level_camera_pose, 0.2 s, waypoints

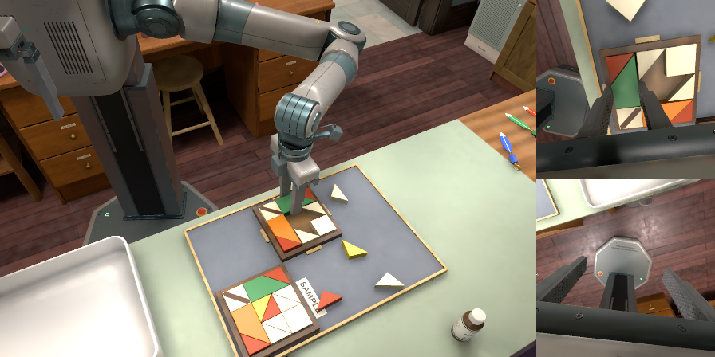R -443 457 546, 0 100 0, -100 0 -4, 128. L 53 736 561, 0 100 0, 44 0 -90, 42. Base. Camera 776, 0 76 65, 100 0 0
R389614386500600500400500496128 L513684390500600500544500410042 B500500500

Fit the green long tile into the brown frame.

R389614387500600500400500496128 L513684390500600500544500410047
